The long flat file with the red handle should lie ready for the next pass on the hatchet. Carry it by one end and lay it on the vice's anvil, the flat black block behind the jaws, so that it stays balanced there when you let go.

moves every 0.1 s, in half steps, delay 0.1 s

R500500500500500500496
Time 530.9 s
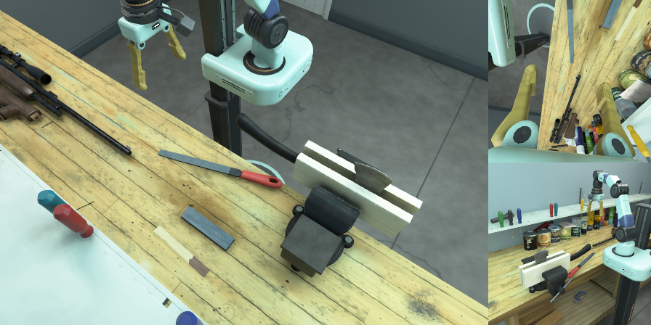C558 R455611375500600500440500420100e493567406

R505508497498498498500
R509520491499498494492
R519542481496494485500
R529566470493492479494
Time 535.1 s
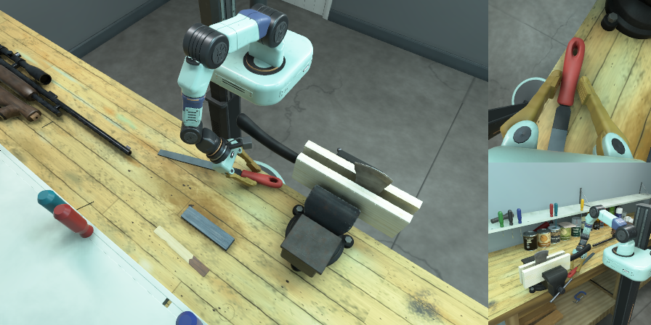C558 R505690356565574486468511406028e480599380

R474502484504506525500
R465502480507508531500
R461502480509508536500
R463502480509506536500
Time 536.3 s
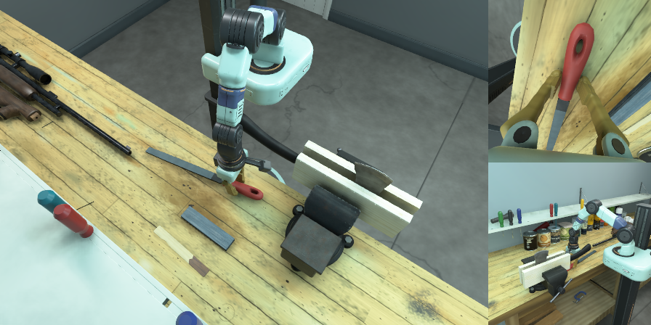C558 R492690349502600500454501411028e499589375

R502504498517500535500
R502500500515500533500
R500500500512500526500
R500500500507502517500
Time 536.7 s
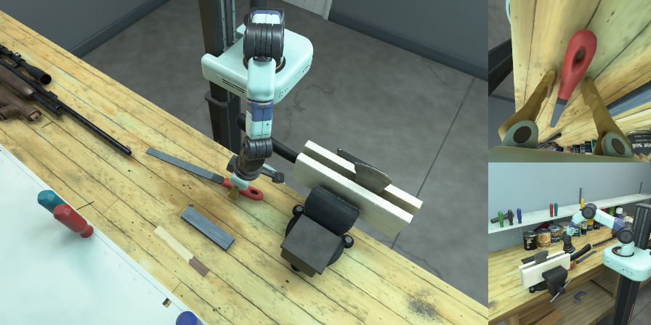C558 R493691348477596512455501411042e509593371

R500500500503502509500
hold
hold
R500500502500500500460
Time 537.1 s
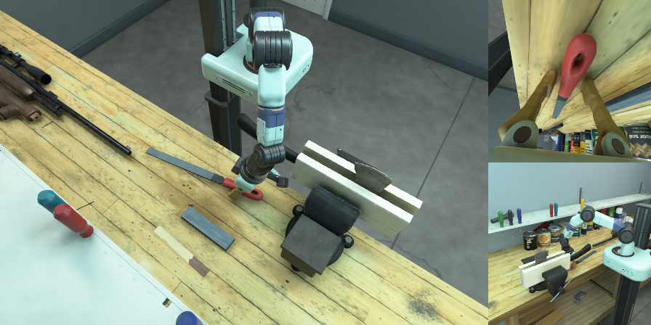C558 R493691348469594516454500411042e512595370

R500500500500500500460
R500500500500498500460
hold
R500500500500500500470
hold
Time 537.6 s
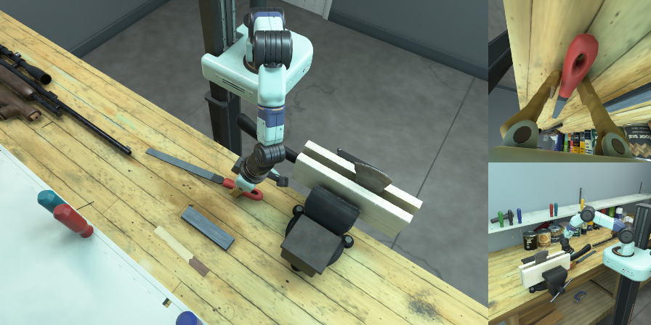C558 R493691348469594515455500411029e512595370

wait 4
R501486496499502496500
R502468490497504491500
R503440482492506485500
R506418477489506480500
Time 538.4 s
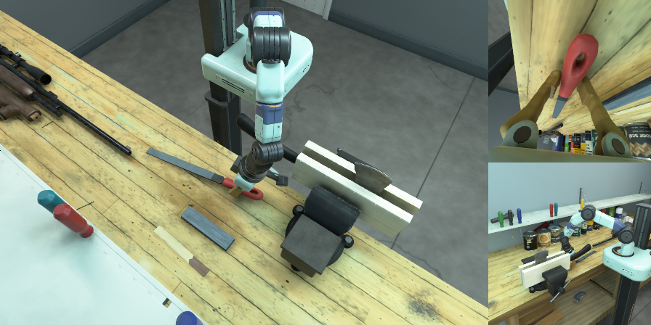C558 R493688347472595515453500411029e511593371

R508402475487506478500
R508394475486508476500
R506392475484508473500
R504394476482506471500
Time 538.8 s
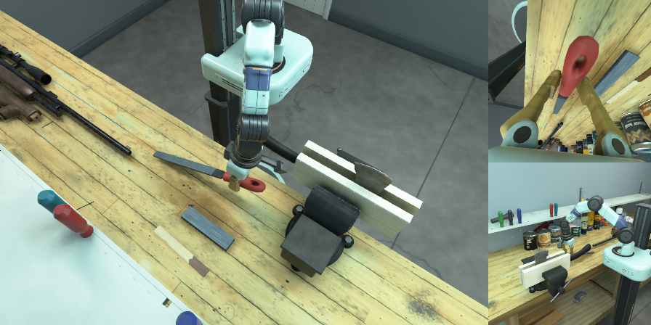C558 R494668342489599506449500414029e507580380

R501400480483506469500
R496406483481506469500
R492412487480506471500
R490418488478508470500
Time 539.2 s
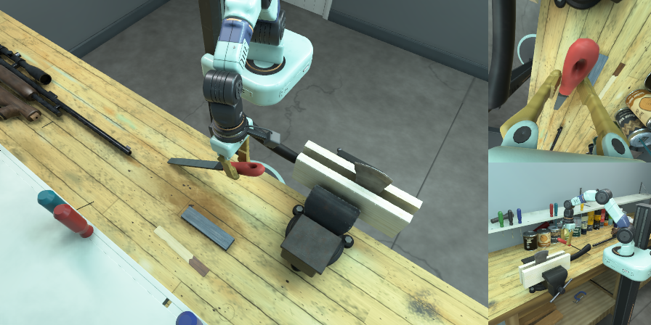C558 R494647338511599493444500417029e502573388

R492420489478508470500
R492420489480508473500
R496422489482508475500
R500426490481508477500
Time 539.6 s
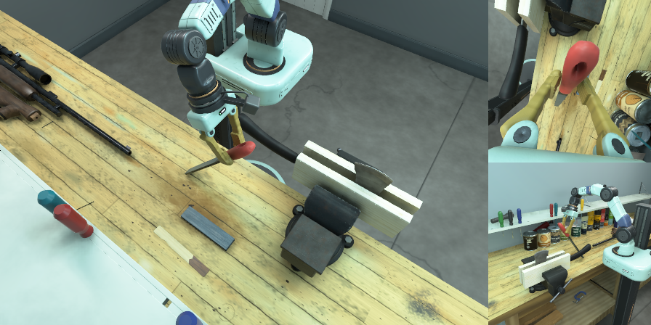C558 R492629335531592476440500420029e498570394

R508416487481508479500
R515404484481508479500
R524398477481508479500
R531400470481508479500
